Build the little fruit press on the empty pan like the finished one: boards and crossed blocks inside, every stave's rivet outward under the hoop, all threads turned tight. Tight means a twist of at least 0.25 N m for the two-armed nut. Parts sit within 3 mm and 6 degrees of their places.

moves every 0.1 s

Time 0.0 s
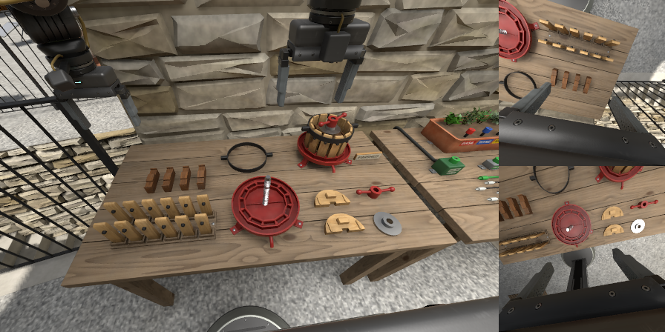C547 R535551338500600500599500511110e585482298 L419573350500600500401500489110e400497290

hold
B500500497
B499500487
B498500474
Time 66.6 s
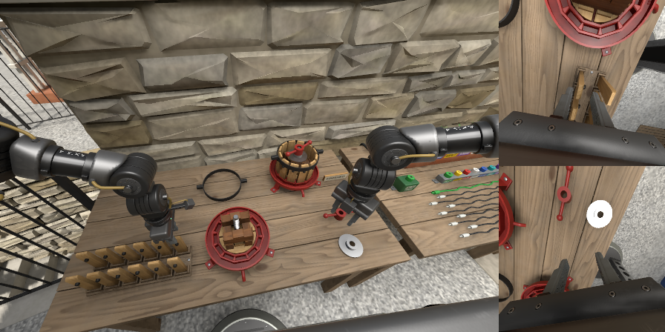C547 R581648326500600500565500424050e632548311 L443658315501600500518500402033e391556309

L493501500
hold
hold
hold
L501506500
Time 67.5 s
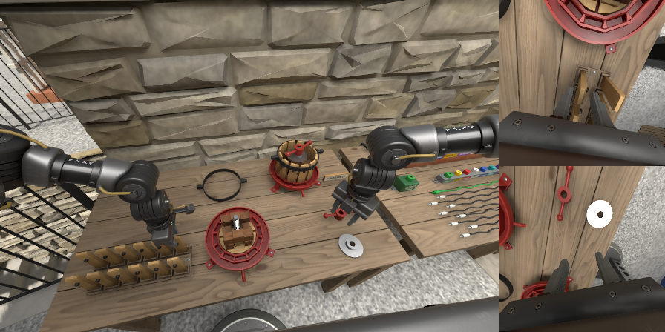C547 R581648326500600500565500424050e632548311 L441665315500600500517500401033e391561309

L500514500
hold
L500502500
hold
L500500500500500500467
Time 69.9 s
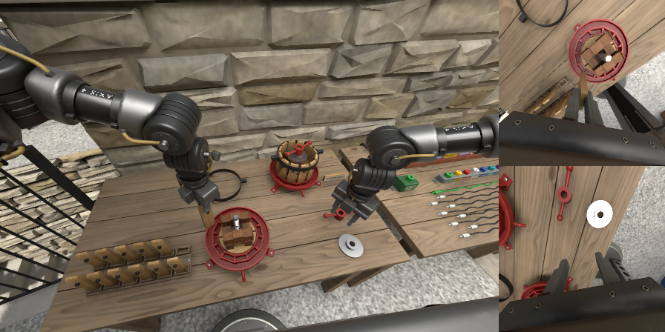C547 R581648326500600500565500424050e632548311 L475623322500600500578500437011e419530316

L558467512500465500500e555471499
L561482512501463500500e559488501
L561504512501463500500e558511505
L556522512501465500500e555525506
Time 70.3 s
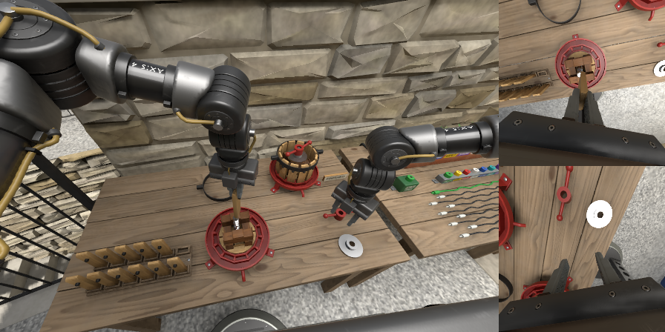C547 R581648326500600500565500424050e632549311 L498616327499600500598501482011e442525317

L544531510501472499500
L532530507501479499500
L520524504501486499500
L512516502500492500500
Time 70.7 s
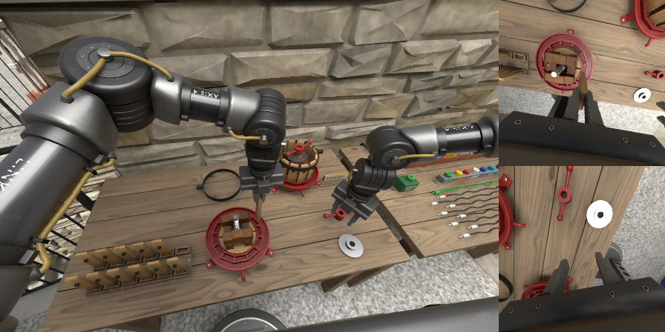C547 R581648326500600500565500424050e632548311 L513627329500600500599500514011e457535318

L506508501500496500500
hold
hold
hold
hold
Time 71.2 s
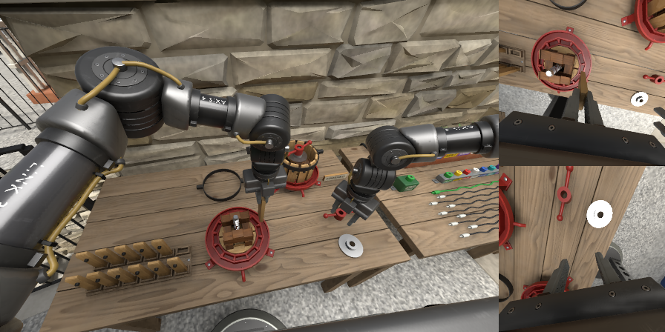C547 R581648326500600500565500424050e632548311 L515629330500600500598500518011e459537318

hold
L499519500
L499538500
L499548500
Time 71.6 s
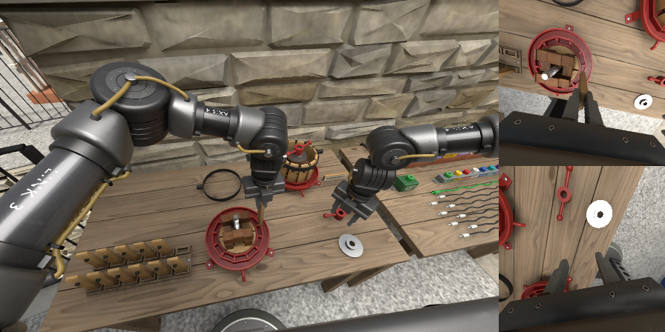C547 R581648326500600500565500424050e632548311 L514638330500600500598500517011e460542319

L500544500
L500538500
L499531499
L500524499
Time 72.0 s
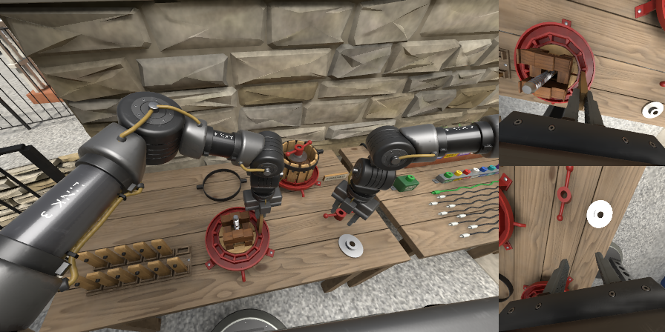C547 R581648326500600500565500424050e632548311 L514653330500600500598500517011e461554319

L500518500
L500514501
L500512500
L500508500
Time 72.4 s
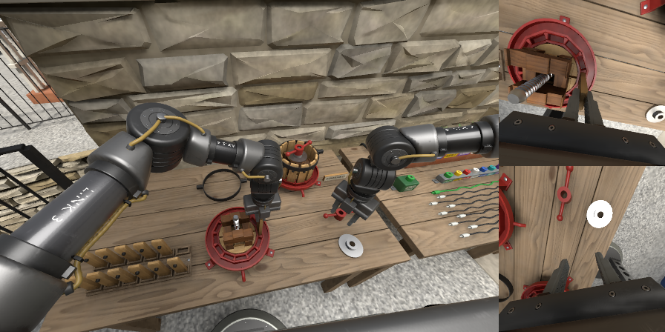C547 R581648326500600500565500424050e632548311 L514658330500600500598500518011e462559319

hold
hold
L500500500500501500513
hold
L500500500500500500500
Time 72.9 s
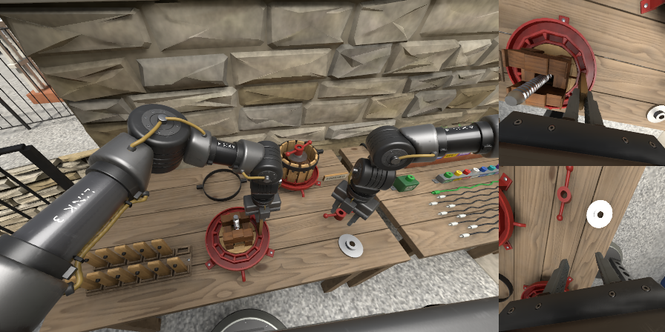C547 R581648326500600500565500424050e632548311 L515659330500600500599500517016e462560319

hold
L499498499
L499492499
Re500501500 L499482500500501500509e497484501
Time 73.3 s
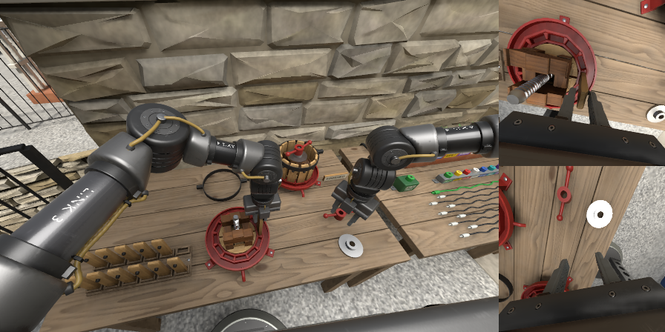C547 R581648326499600500565500424050e632548311 L514658330500600500599500517024e462559319

L495470498500504500500e491474502
L486462494500509500500e481467503
L468466485500520500500e465466504
L451477478500530500500e454470503
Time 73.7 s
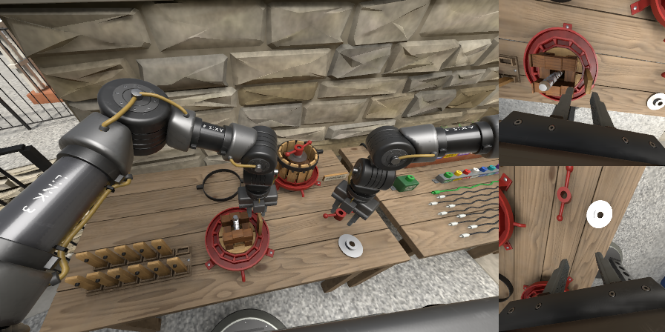C547 R581648326499600500565500424050e632549311 L508645327500600501600500504033e454547320

L440493473499537500500
L438504472499539500500
L439513473499539500500
L441518473499538501500
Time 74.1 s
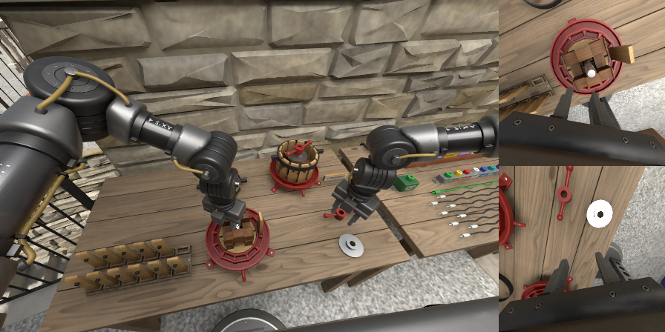C547 R581647326500600500565500424050e633548311 L485644317500600501588500453033e434542321

L441521472499538501500
L441520473500537500500e452511492
L442519474500537500500e451510490
L444518475499535500500e448519486
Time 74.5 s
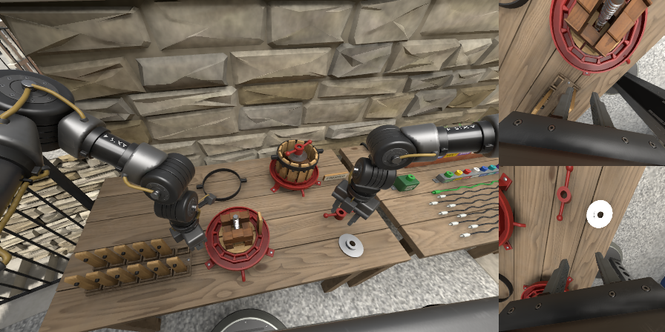C547 R581647326499600500565500424050e632548311 L461652306500600501554500416033e414546318

L454515478499530500500e450525484
L463513483500524500500e455526483
L474508488500517501500e467521486
L484505493500510501500e478516490
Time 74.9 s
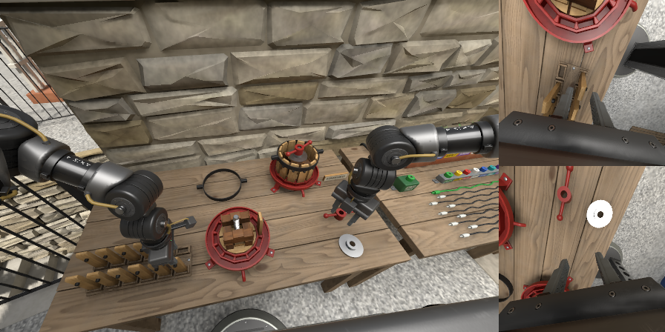C547 R581648326500600500565500424050e632549311 L446658299500600500522500402033e396555311

L493502496500505500500
L498501499
hold
hold
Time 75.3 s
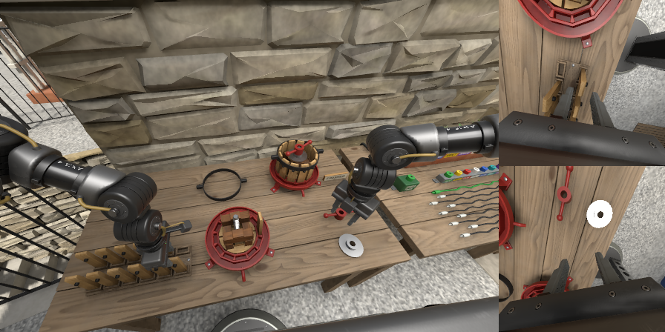C547 R581647326499600500565500424050e632548311 L444658298500600500517500401033e392557310

hold
hold
L500506500
L500512500
